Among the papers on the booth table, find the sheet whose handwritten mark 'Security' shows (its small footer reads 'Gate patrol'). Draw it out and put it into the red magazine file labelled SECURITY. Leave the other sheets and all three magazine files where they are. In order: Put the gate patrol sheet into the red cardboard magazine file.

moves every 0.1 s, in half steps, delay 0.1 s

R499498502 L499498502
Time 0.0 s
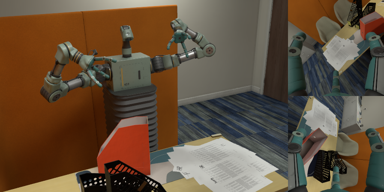C520 R448593597584553490514459410142t500418647i571541647m429541647e365621619 L554579684502547412400500497142t500582647i571459647m429459647e607595741

R499500502 L499502502
R499510502e503512499 L499510504e501514498
R499524504e503526499 L499524504e501528498
R499538504e503542499 L499538504e501542498
R499550504e500552500 L499550502e502552501
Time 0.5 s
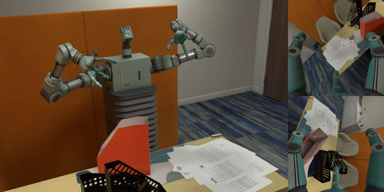C520 R448595597584553490514459410142t500418647i571541647m429541647e365623619 L554581684502547412400500497142t500582647i571459647m429459647e607597741

R499554502e497554501 L499554502e501556503
R499554502e497554501 L499554502e501556503
R499550502e500552500 L499550504e500554500
R499550504e503554499 L499550504e500554500
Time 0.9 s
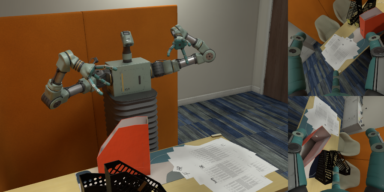C520 R448605597584553490514459410142t500418647i571541647m429541647e364632620 L554591684502547412400500497142t500582647i571459647m429459647e607606742

R499548502e503552499 L499550502e501554498
R499546502e503550499 L499546502e501550498
R499544502e503548499 L499544502e501548498
R499542504e503546499 L499542502e501546498
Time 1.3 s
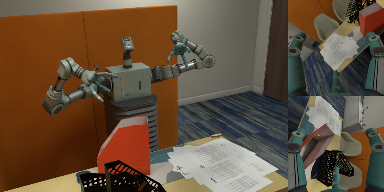C520 R448614597584553490514459410142t500418647i571541647m429541647e364642620 L554600684502547412400500497142t500582647i571459647m429459647e607616742

R499540504e503544499 L499542502e501546498
R499540502e503544499 L499542504e501546498
R499542502e503544499 L499542504e501546498
R499544502e503546499 L499544504e500546500
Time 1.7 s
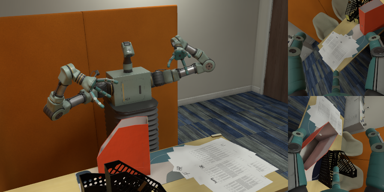C520 R448622597584553490514459410142t500418647i571541647m429541647e365650619 L554608684502547412400500497142t500582647i571459647m429459647e607624742

R499540502e503544499 L499540502e501544498
R499540502e503542499 L499540502e500544500
R499538502e503542499 L499538502e499544497
R499534502e506540495 L499534502e497540495
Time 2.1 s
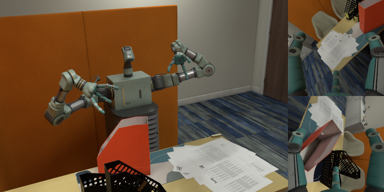C520 R448630597584553490514459410142t500418647i571541647m429541647e365658619 L554616684502547412400500497142t500582647i571459647m429459647e607631742

R499524504e506530495 L499524502e498530493
hold
hold
R499498502
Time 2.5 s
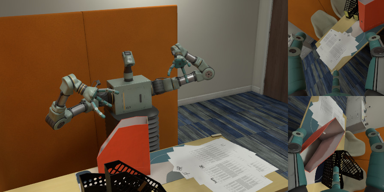C520 R448635597584553490514459410142t500418647i571541647m429541647e365663619 L554621684502548412400500497142t500582647i571459647m429459647e607637741

hold
hold
L514500481503498499500t500498500i498501500m502501500
L530502459504496499500t500490500i491505500m509505500
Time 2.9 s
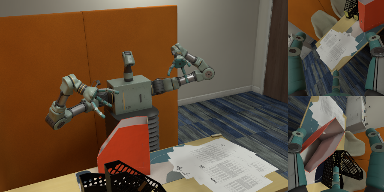C520 R448635597584553490514459410142t500418647i571541647m429541647e365663619 L554621684502547412400500497142t500582647i571459647m429459647e607637741

L550504432507492498500t500488500i490506500m510506500
L564508415508490496500t500489500i490506500m510506500
R499498502 L571508405509488497500t500492500i491505500m509505500
L573512399509486497500t500494500i490506500m510506500
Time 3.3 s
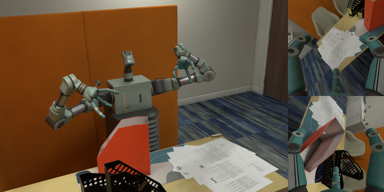C520 R448635597584553490514459410142t500418647i571541647m429541647e365663619 L562622674506551414400501494124t500570647i561465647m439465647e607639739

L568520395509486497500t500495500i490506500m510506500
L564530394510486495500t500495500i490506500m510505500
L560538395510488495500t500493500i490506500m510506500
L556544394508488494500t500492500i491505500m509505500
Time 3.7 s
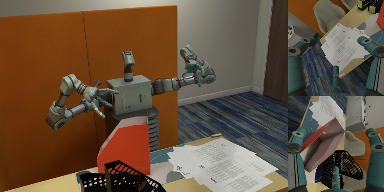C520 R448635597584553490514459410142t500418647i571541647m429541647e365663619 L575626655514556418401504486102t500563647i549472647m451472647e608641732

L553548395508488496500t500492500i496502500m504502500
L551552396508488496500t500492500i497502500m503502500
L548558398509486497500t500491500e492524431
L543564400510486495500t500495499i488507498m512507498e489526427
